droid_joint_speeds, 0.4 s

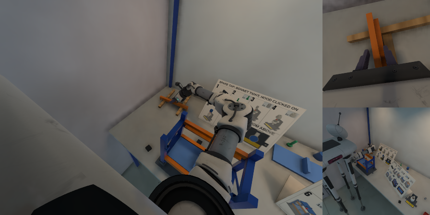R joints 15 93 -113 66 -42 46 -60, 849 309 45, 0 61 -79, 100 0 -1, 40. Torso joints 668. Base. Head 32 46. Camera 239 42 641, 59 36 -72, 52 -85 0

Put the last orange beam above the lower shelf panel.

[0.00, 0.00, 0.00, -0.01, 0.00, 0.00, 0.00, 1.00, 0.000, 0.000, 0.000, 0.000, 0.00, 0.00]
